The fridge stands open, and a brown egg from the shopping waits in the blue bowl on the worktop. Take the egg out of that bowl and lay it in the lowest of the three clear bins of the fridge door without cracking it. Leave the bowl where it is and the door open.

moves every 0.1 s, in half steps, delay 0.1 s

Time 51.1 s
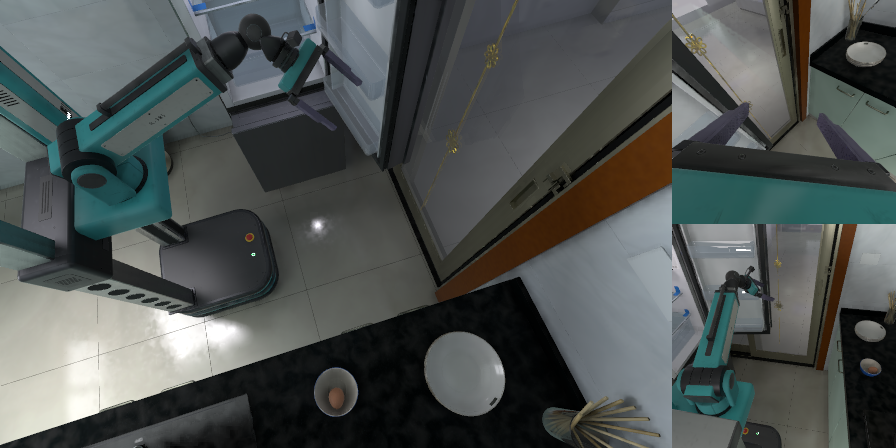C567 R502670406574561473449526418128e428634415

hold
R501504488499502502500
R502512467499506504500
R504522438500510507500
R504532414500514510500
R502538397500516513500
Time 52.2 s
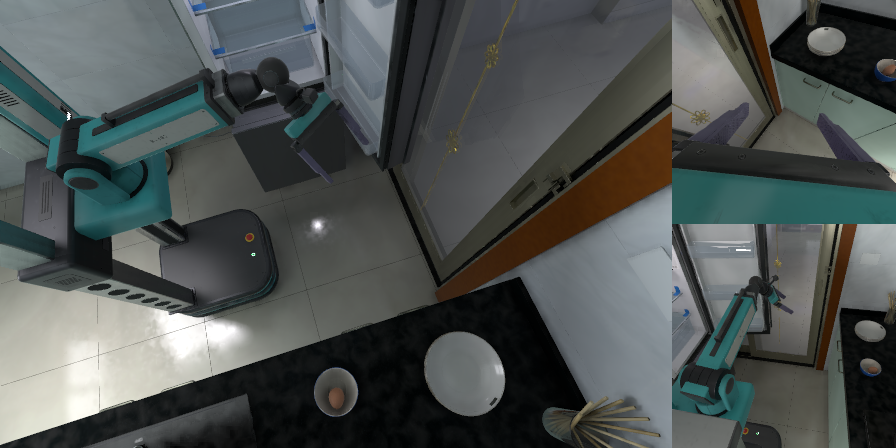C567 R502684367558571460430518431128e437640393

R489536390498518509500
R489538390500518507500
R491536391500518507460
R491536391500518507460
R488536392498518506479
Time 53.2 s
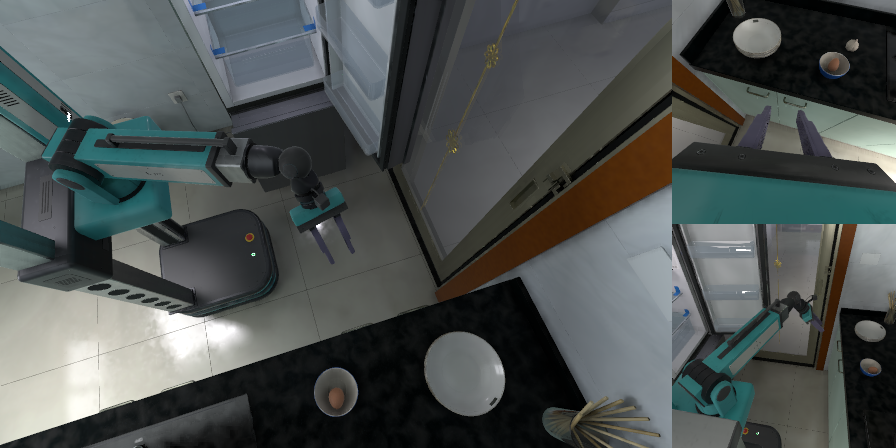C567 R496704308532577445410507457048e448652353

R490534393498516503500
R488534392498518503500
R490534393496518505500
R491536391496516505500
R491536391498516503500
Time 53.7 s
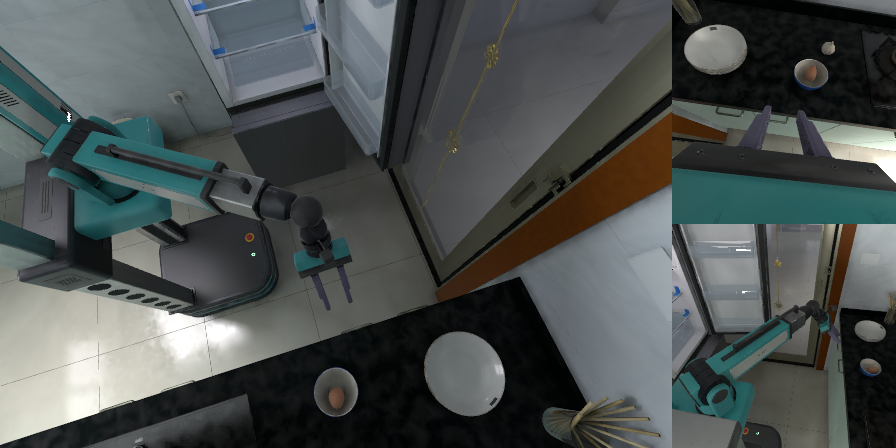C567 R493714279520577439404503471048e455660332

R490536393499516504500
R490534393498518506500
R489534394498518506500
R490532403499516504500
R490526416498512503500
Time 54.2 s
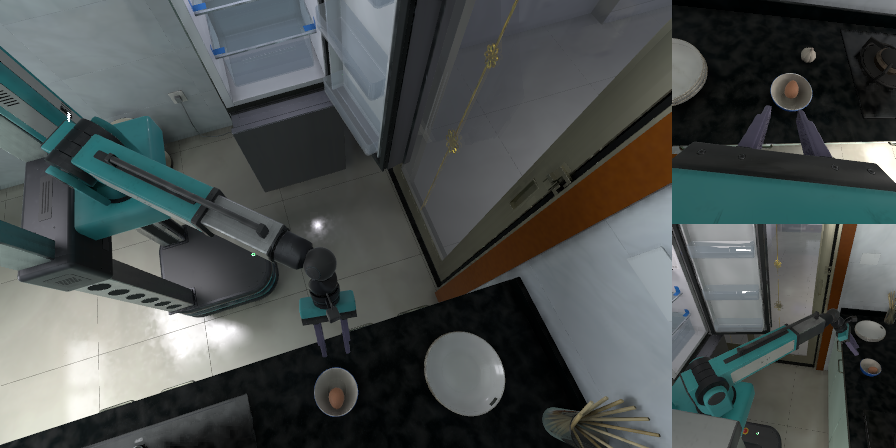C567 R490723250507577437401498487048e462668309

R494520438499508502500
R497514463499506502500
R499506482
R499502492
R500500497500500500500
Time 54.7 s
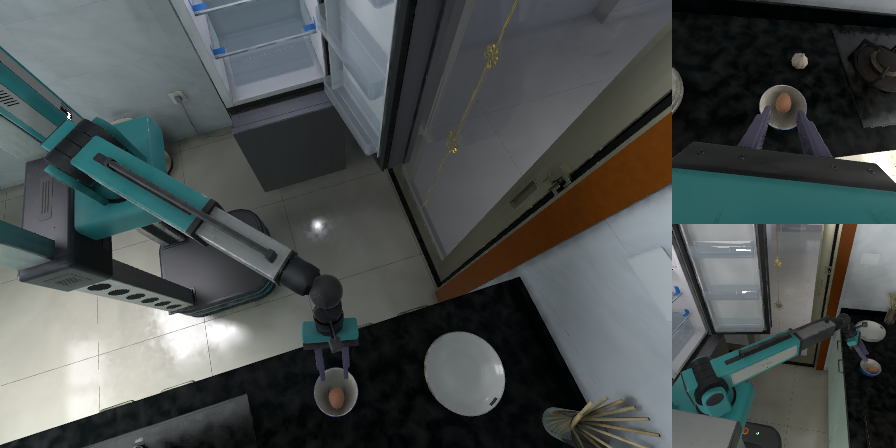C567 R489727238502577436400496493048e466672296

hold
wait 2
R500502497
R501516488
R502534477
R502554464503500500500
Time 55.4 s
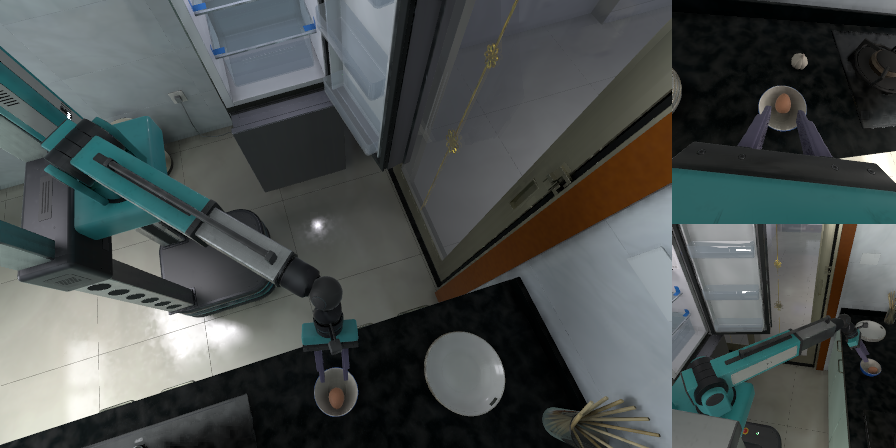C567 R489730237502577436400496493048e467675293

R502564457
R501562458502502501500
R502554467
R500542473
R499536477
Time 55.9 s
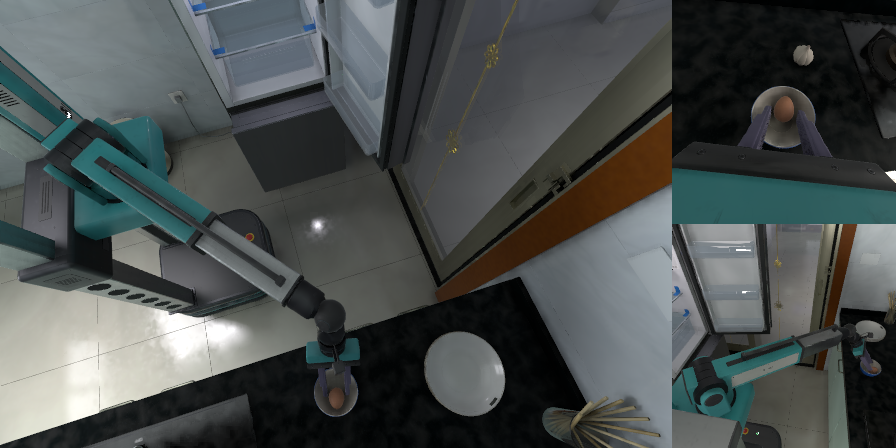C567 R490744227501578437400496494048e468686285

R500526483
R501516488500498500497
R499508494
R500506497
hold
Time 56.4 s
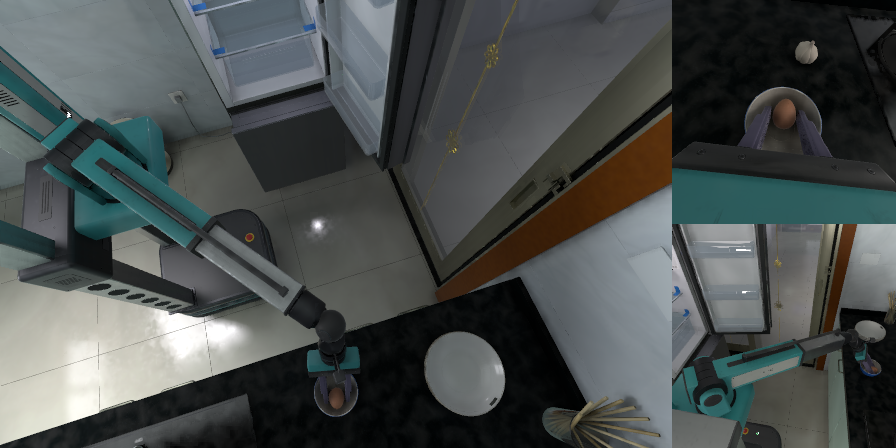C567 R490750223501577437400496493048e468691281

hold
R500500500500500500497
hold
R500500500500502500497
hold
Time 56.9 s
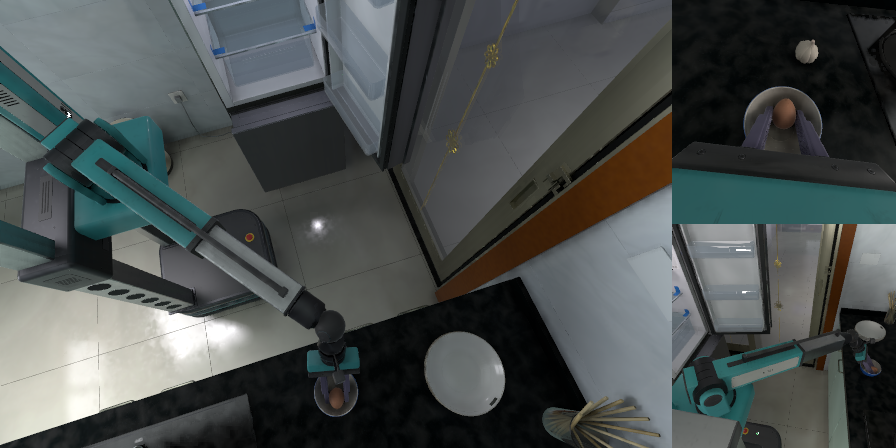C567 R489750223501578437400496493042e468692281

R500500500500500500497
hold
hold
R502482501
R502464504
R500446507
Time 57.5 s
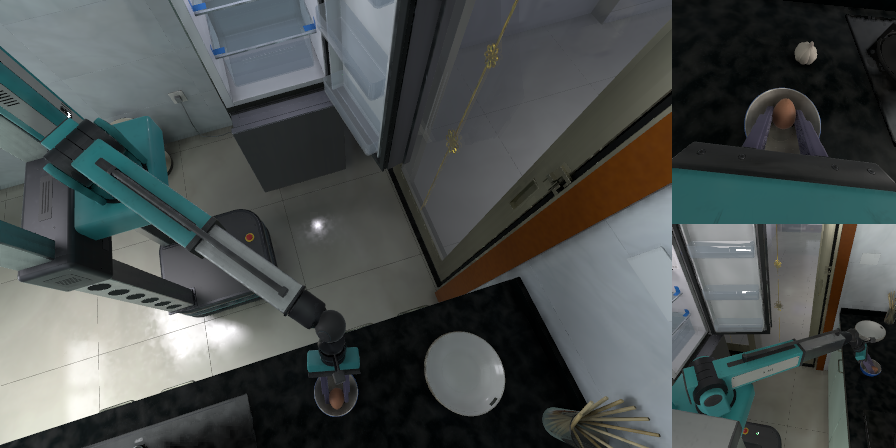C567 R490748223501578437400496493040e468691281

R500434510
R501424518500498500500
R503422530500494500500
R505436551500490500500
R508454573499486502500
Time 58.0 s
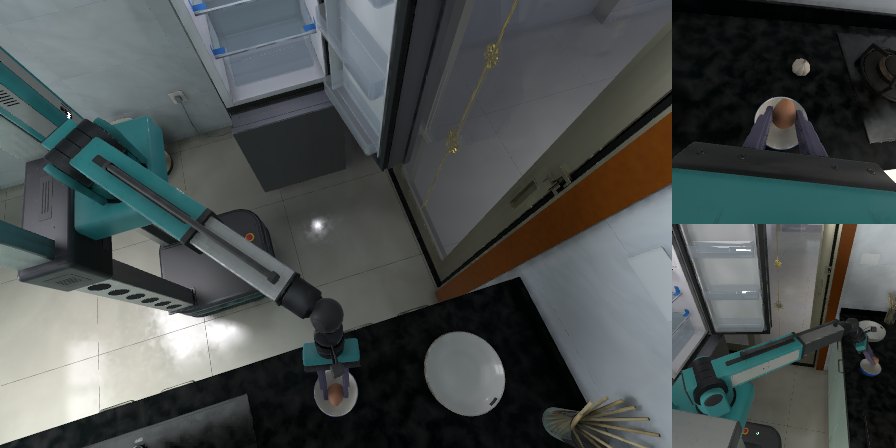C567 R490730229503578437401496490040e467676285

R512476594497480500500
R514492605497476500500
R513502610499474502500
R515504611500474500500
R515506611500474500500
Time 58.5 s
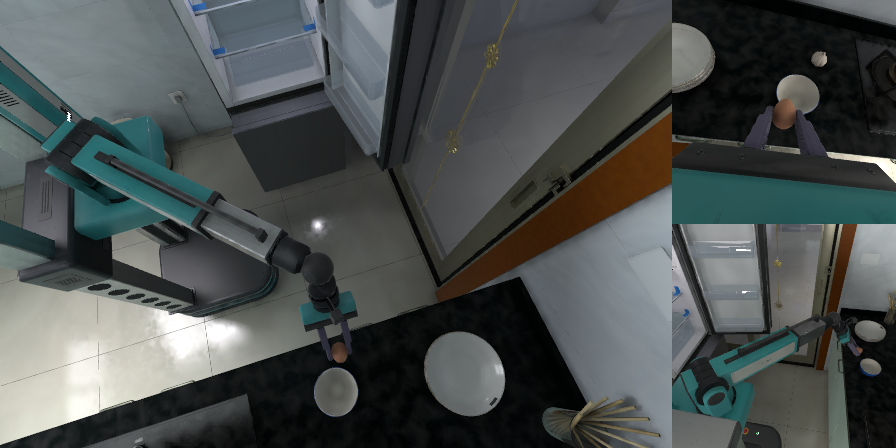C567 R493726255515577438405495470040e461671307

R515506611498474499500
R517506612498474499500
R515506614500476500500
R514506612499476502500
R515508611499474502500
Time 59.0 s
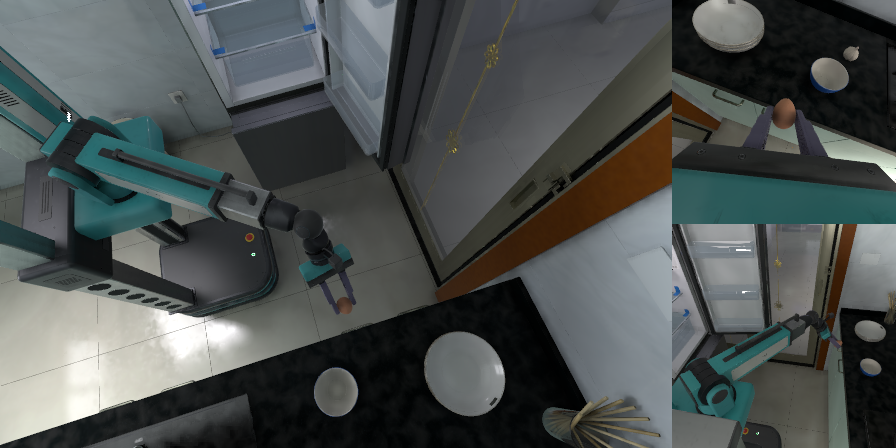C567 R497727285530576442414495449040e453673331

R515510611500474500500
R515510614500474500500
R515510614498474499500
R514510612498474499500
R514512612500474500500
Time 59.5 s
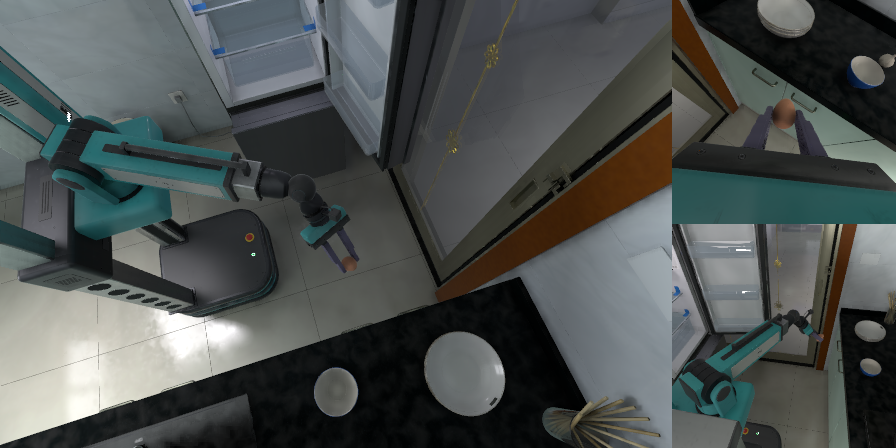C567 R501730315543574449428493430040e447675353

R513514614500474500500
R514514612501474498500
R514514612500474500500
R514516612500474500500
R513518614500474500500
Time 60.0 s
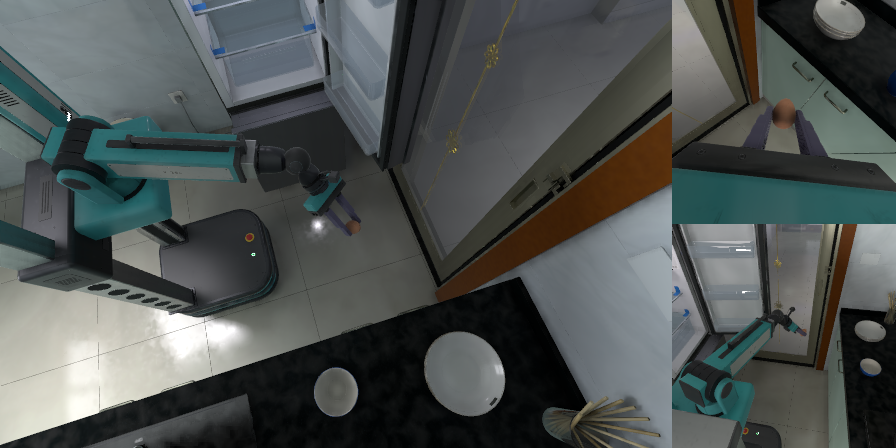C567 R505734348555574461449492414040e442679375

R511518613501474498500
R508516613500474497500
R505514614498474499500
R503514614500474500500
R500512614500474500500
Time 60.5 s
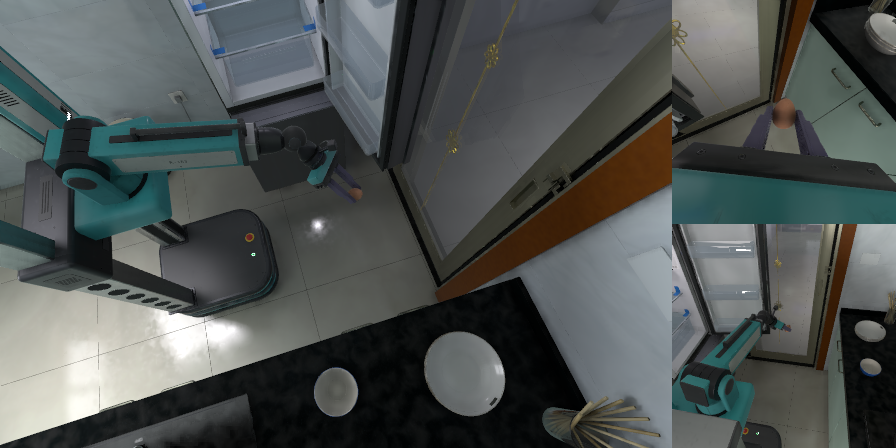C567 R507738376563573472468491406040e439682389

R497510615501472498500
R494510615501472498500
R491510616501472498500
R490510614498474499500
R487510615498474499500
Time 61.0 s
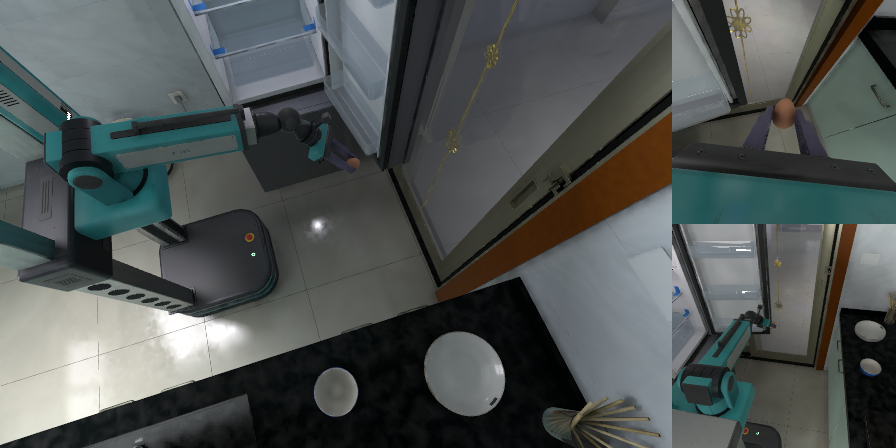C567 R506741407569572488492491401040e435685405

R487510615501472498500
R485510614501472498500
R483510614500472500500
R483510614500472500500
R484510612501474498500
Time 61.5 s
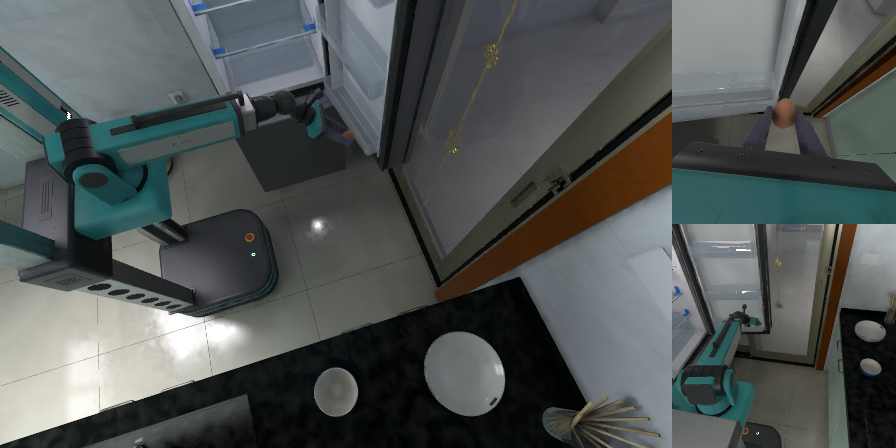C567 R502744437570571504516490402040e431688422

R485508608501474498500
R485508594501478498500
R488506576501482498500
R491504553500486500500
R495502531500492500500
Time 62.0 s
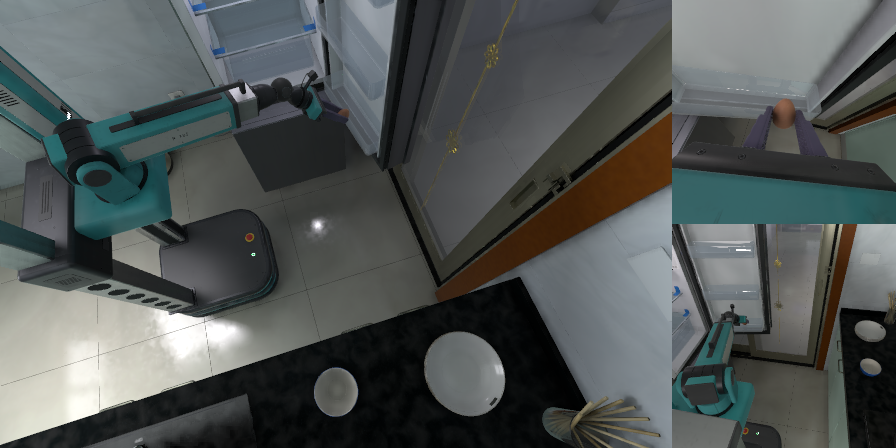C567 R498746462569570518535489407040e429691435

R498502516502496501500
R500500507
R499500502500498500500
hold
R500500500
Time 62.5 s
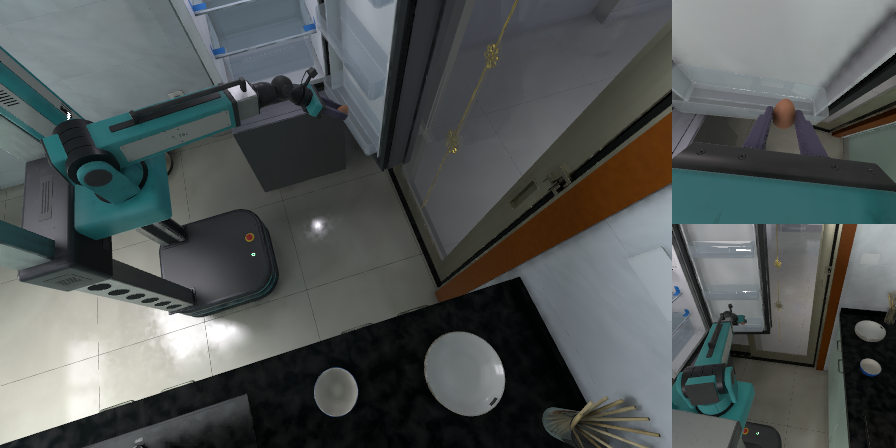C567 R497746465568570520538490408040e429691437

hold
R504500501
R515504506501500498500
R531512515502500497500
R553524527502498494500
R565534533502498494500
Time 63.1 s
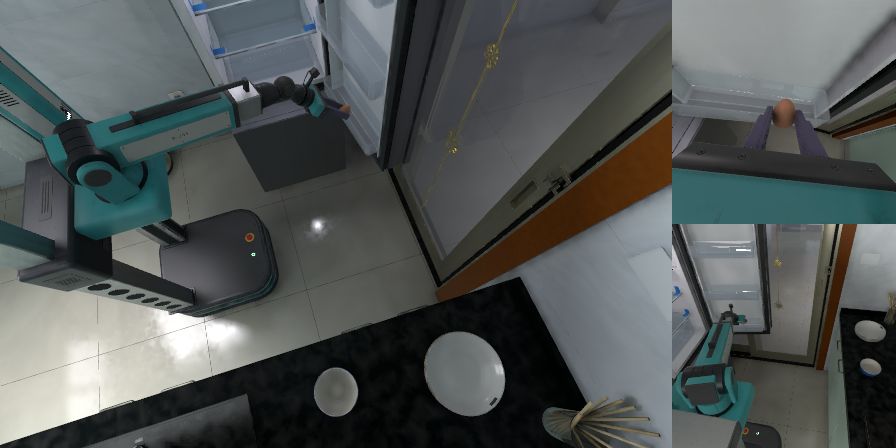C567 R501747467569569521538490408040e432693439

R563548532500498500500
R551558525497500508500
R534564518495502514500
R522564511491502518500
R512556507492502521500
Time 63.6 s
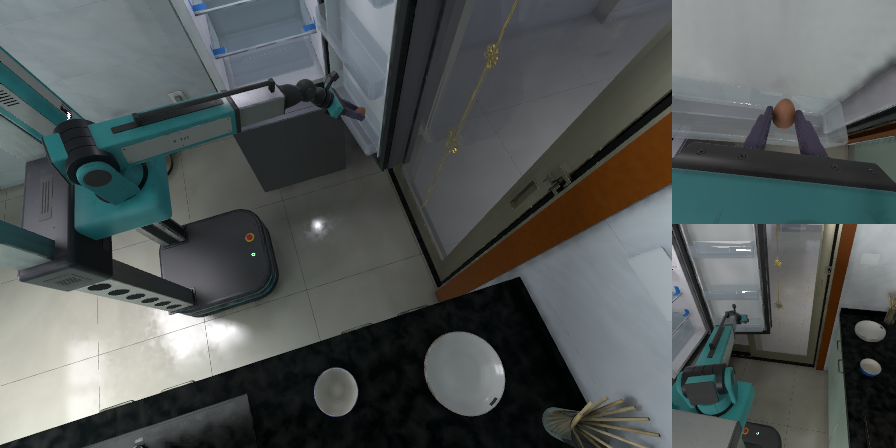C567 R515761474567572520539490408040e448704447

R506544505492502521500
R502532501493502520500
R500524500491502518500
R498520499492502517500
R498516499494502515500
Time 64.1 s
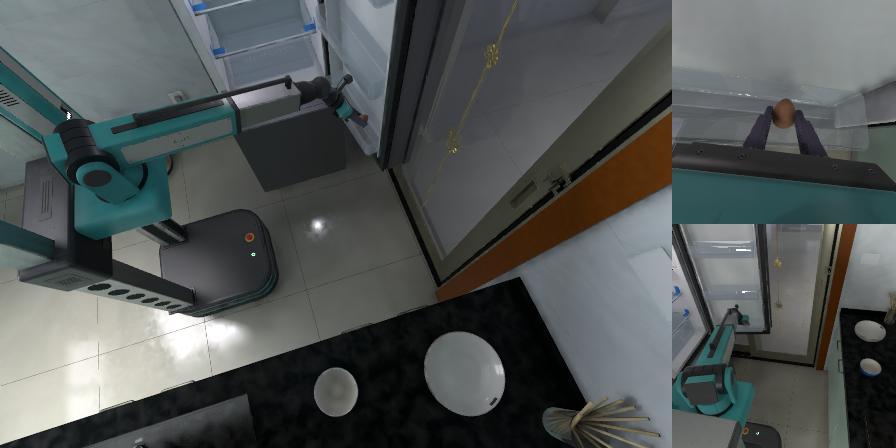C567 R517772475553584513539490408040e460707453

R498512499495502514500
R499508502496500509500
R499506502498500506500
hold
R501502498499500502500
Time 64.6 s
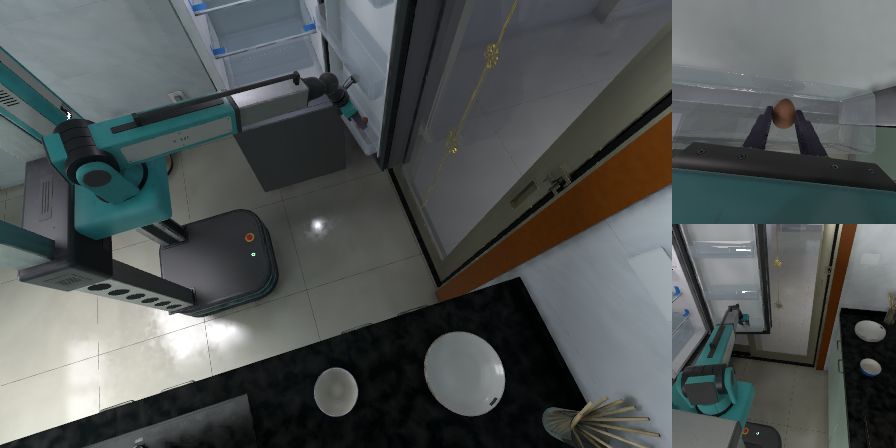C567 R516775475544589509539490408040e465706456

hold
R500500500
hold
R500500500500500500521
hold
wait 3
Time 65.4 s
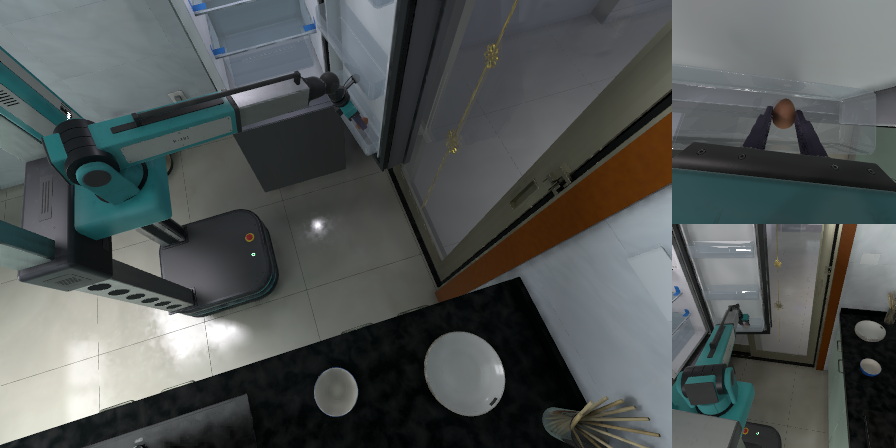C567 R517776475543590508539490409040e466706456

hold
hold
R500494500502500494500
R502486501505500486500
R502476501510498480500
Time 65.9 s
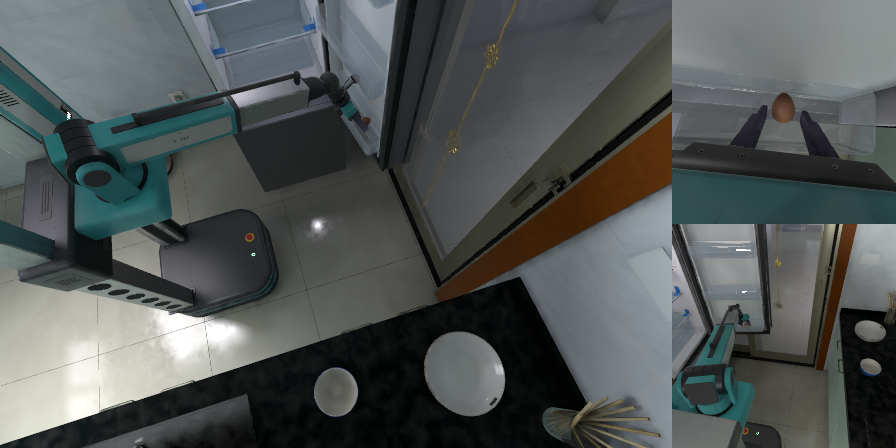C567 R517775475545589509539489408061e465706456

R502470501511496476500
R498458499512496474500
R492446497511496471500
R478428489512498474500
R464414481511498476500
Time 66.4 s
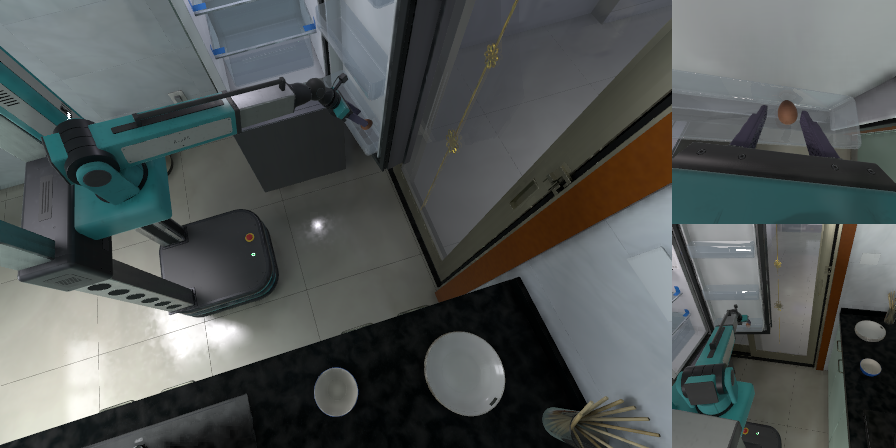C567 R516766475562576518539490409061e452705449

R444416471506498485500
R429428462
R423442460
R426454462498502503500
R443468470498502506500
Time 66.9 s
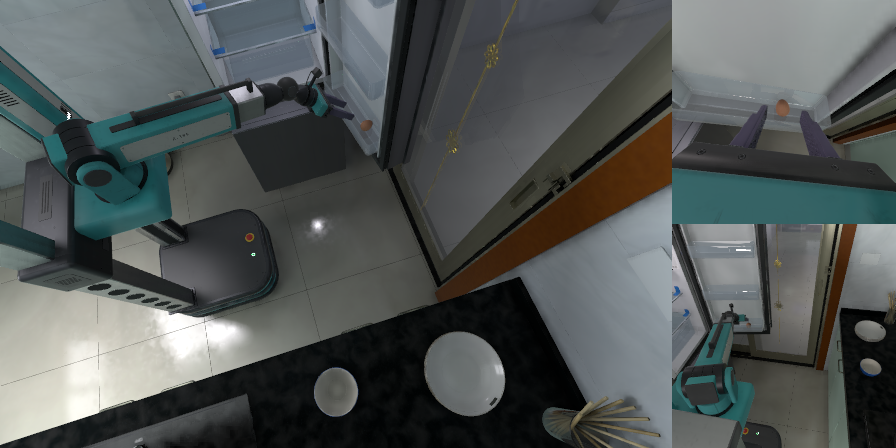C567 R500746467570568522539490409061e431693438

R463480480
R484492491499500502500
R496498499
hold
hold
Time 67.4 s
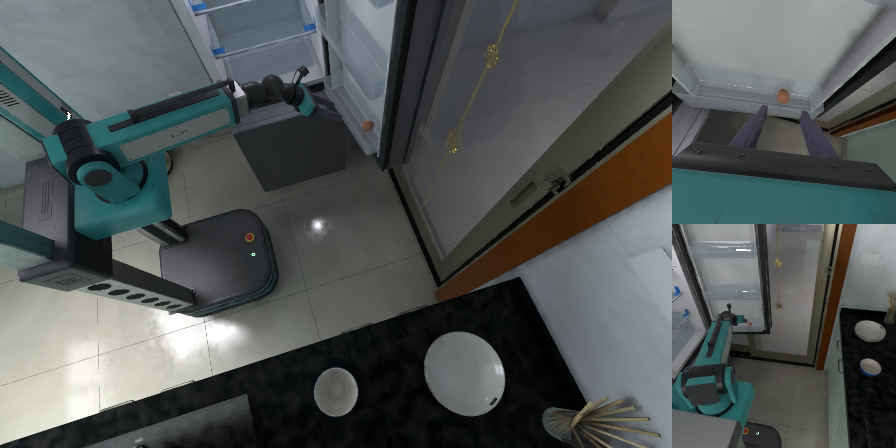C567 R492741462569570521539490408061e423687434

hold
hold
hold
hold
hold
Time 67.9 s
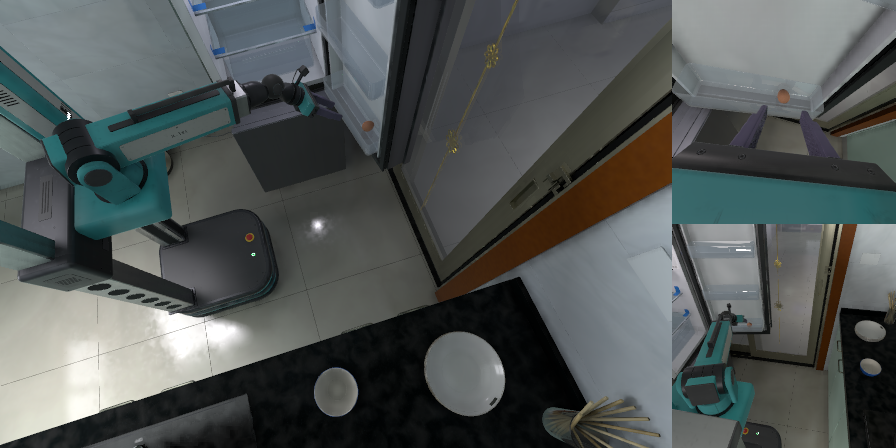C567 R492741462569570521539490408061e423687434

hold
hold
hold
hold
hold
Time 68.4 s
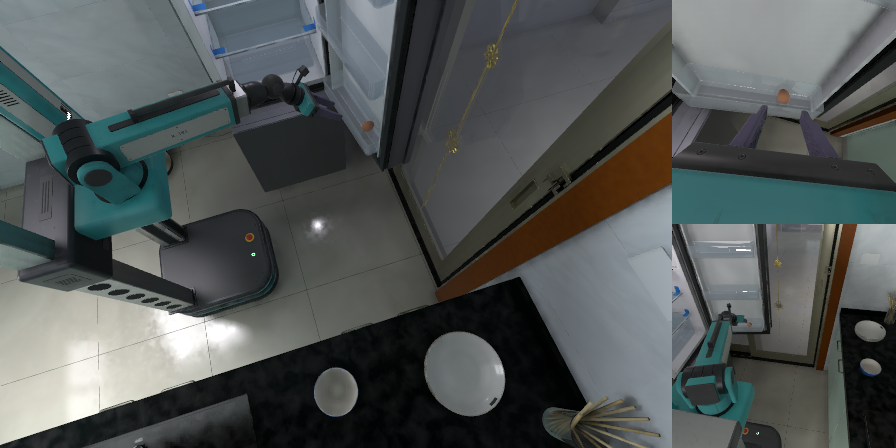C567 R492741462569570521539490408061e423687434

hold
hold
hold
hold
hold
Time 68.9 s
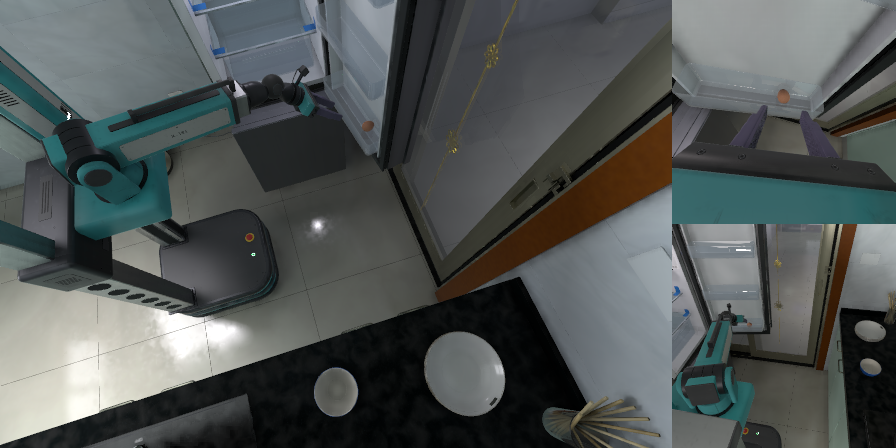C567 R492741462569570521539490408061e423687434

done
